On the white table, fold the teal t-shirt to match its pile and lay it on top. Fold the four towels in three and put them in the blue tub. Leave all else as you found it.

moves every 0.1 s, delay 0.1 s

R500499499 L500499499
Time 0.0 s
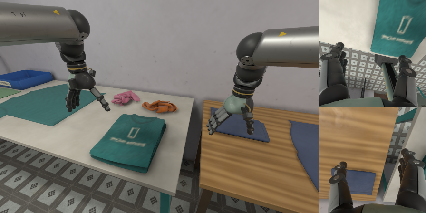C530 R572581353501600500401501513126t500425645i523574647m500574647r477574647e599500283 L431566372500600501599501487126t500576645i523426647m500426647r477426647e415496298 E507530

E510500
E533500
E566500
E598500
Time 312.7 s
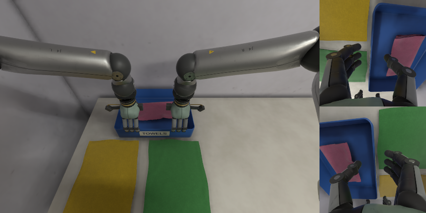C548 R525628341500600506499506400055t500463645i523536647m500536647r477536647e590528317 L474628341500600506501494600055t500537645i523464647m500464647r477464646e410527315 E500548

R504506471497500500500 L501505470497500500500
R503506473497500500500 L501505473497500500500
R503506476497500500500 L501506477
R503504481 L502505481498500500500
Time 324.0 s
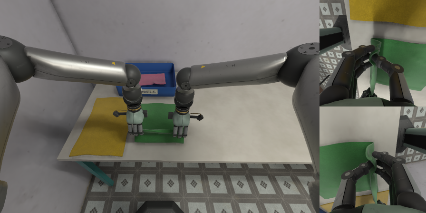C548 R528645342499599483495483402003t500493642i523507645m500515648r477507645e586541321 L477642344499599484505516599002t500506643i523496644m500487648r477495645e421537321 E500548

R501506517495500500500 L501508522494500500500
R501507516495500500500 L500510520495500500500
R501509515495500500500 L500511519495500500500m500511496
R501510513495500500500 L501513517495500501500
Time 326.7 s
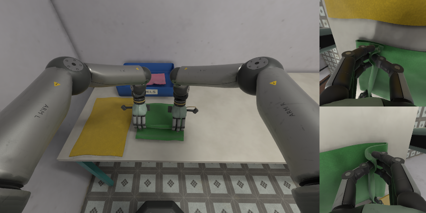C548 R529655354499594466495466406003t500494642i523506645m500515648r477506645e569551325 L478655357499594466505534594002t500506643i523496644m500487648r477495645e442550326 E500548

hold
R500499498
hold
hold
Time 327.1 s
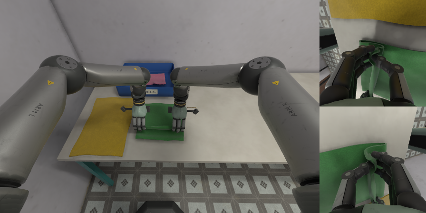C548 R528655353499594466495466406003t500494642i523506645m500515648r477506645e570551325 L478655356499594466505534594002t500506643i523496644m500487648r477495645e441550326 E500548

R501492498 L499491497
R500485497 L499483496
R500482495 L500479496
R500481493 L500479493
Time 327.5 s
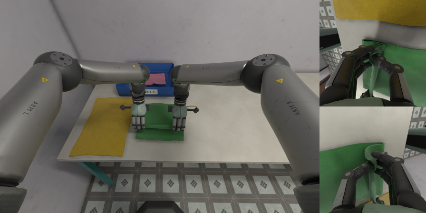C548 R529650352499594466495466406003t500494642i523506645m500515648r477506645e572547325 L478650355499594466505534594002t500506643i523496644m500487648r477495645e439546325 E500548

R501481490499500500500 L500480489
R501482486e508487498 L499482484
R500487483 L499486480
R499491482 L499491477
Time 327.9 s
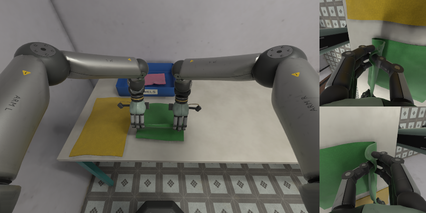C548 R528643347499594466495466406003t500494642i523506645m500515648r477506645e577542324 L477642349499594466505534594002t500506643i523496644m500487648r477495645e432541324 E500548

R500496482e508494498 L499495478
R500499485e505491498 L499498483
R500501495e498496500 L500502495
R500504506e492502502 L500506506
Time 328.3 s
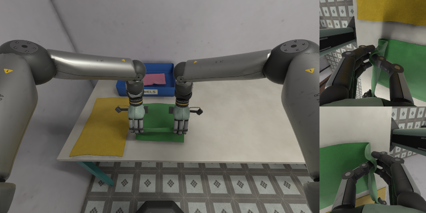C548 R528643343499594466495466406003t500494642i523506645m500515648r477506645e579539323 L477641343499594466505534594002t500506643i523496644m500487648r477495645e427540324 E500548

R501507512 L500509512
R501509513 L500511514
R500510512 L501512512
R501512509 L500514510
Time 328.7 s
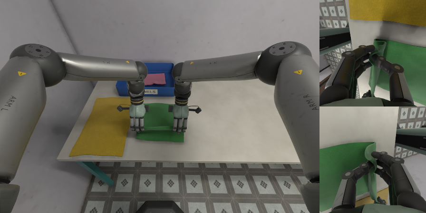C548 R528647348499594465495465406003t500494642i523506645m500515648r477506645e574542324 L477646349499594465505535594002t500506643i523496644m500487648r477495645e433543324 E500548

R500514507 L500515509
R500515506 L499516508
R500514505 L500515506
R500513503 L500513504
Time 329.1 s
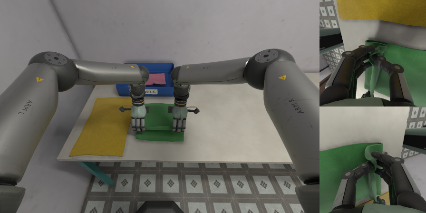C548 R528653351499594465495465406003t500494642i523506645m500515648r477506645e570547325 L477653353499594465505535594002t500506643i523496644m500487648r477495645e438548325 E500548

R501507500 L500507501
L500501500
R500499498
hold
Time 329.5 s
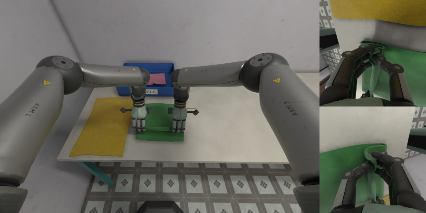C548 R529655352499594465495465406003t500494642i523506645m500515648r477506645e570548325 L478655354499594466505534594002t500506643i523496644m500487648r477495645e439550326 E500548

L499500499
R500500502 L499500505
R500501505 L500500511
R501501505 L500501513
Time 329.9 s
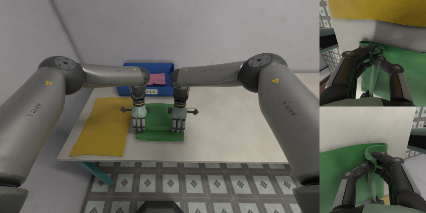C548 R528656353499594466495466406003t500494642i523506645m500515648r477506645e568549325 L478655356499594466505534594002t500506643i523496644m500487648r477495645e442551326 E500548

R501501505 L500501512r500502499
R500500503502500500500t500504499i500500499m500490497r500499500 L501500507502500500500t500496498i500499500m500508497r500500499
R500499501503500500500t500498502i500503501m500494498r500503501 L500499503503500500500t500502501i500496502m500505498r500497501
R500498500503500500500t500490502i500508501m500499498r500508501 L499499500504500500500t500509502i500490502m500499499r500491501
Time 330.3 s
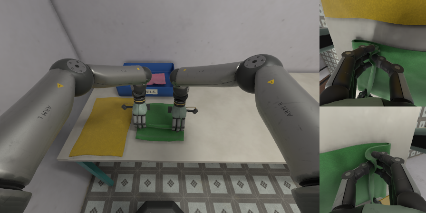C548 R528656355499595467495467406003t500493643i523507645m500515648r477507646e568549325 L478656360499594467505533594002t500507643i523495645m500487648r477494645e444552326 E500548

R500498500503500500500t500493502i500505501m500496498r500505500 L499499499504500500500t500507502i500493502m500502499r500495502
R500499500504500500500t500490502i500507501m500500498r500507500 L499499499503500500500t500510502i500493501m500498499r500493501
R500500500503500500500i500502501m500499499r500502500 L500499500503500500500t500505501i500498500m500500499r500498500
R501499499503500500500t500494501i500505501m500504500r500504501 L501499500503500500500t500506501i500495500m500496500r500495500
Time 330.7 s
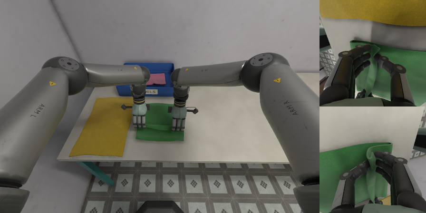C548 R529656356499596472496472404011t500484645i523514647m500513646r477514646e570548325 L478656361499596472505528596011t500515645i523487646m500487646r477487647e441550326 E500548

R500499499503500500500t500498500i500502500m500502500r500501500 L500499500503500500500t500502500i500498500m500498500r500498500
R500499500503501500500t500497499i500505499m500505500r500505500 L500499499503500500500t500504500i500495500m500495500r500495500
R500499500503500500500t500500499i500501500m500502500r500502500 L500499500503500500500t500501500i500498500m500498500r500499500
R500499500504500500500t500497500i500504500m500505500r500505500 L500499500503500500500t500504500i500495500m500495500r500496500
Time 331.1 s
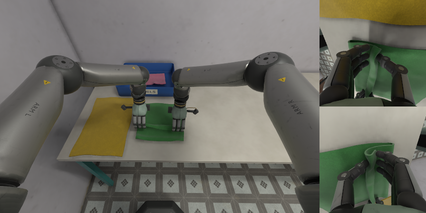C548 R529656356499597476495476403018t500481645i523517646m500517646r477517646e573547325 L478656362499597476505524597018t500518645i523483646m500483646r477483646e438550326 E500548

R500499501504500500500t500498500i500502500m500502500r500502500 L499499500504500499500t500502500i500498500m500499500r500499500
R501498504503500500500t500495500i500505500m500505500r500505500 L500498502504500499500t500505500i500496500m500496500r500495500
R500497507504500500500t500498500i500502500m500501500r500501500 L500497505504500500500t500502500i500499500m500499500r500498500
R500496511505500499500t500495500i500504500m500504500r500504500 L500497507505500500500t500504500i500496500m500496500r500495500
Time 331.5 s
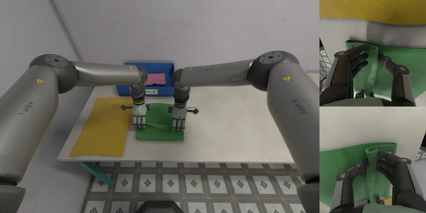C548 R529656359499598482495482402025t500478645i523521647m500521646r477521647e574546324 L478656363499598482505518598024t500522645i523480646m500480646r477480647e436548325 E500548

R501496513506500499500t500498500i500501500m500502500r500501500 L501496508506500500500t500501500i500499500m500498500r500499500
R501496515507500500500t500495500i500505500m500505500r500505500 L501496510507500500500t500504500i500496500m500495500r500496500e500494500
R501496515507500500500t500498500i500502500m500502500r500502500 L500496510507500500500t500501500i500499500m500499500r500499500
R501496514507500500500t500496500i500505500m500504500r500505500 L501496509506500499500t500505500i500496500m500496500r500496500
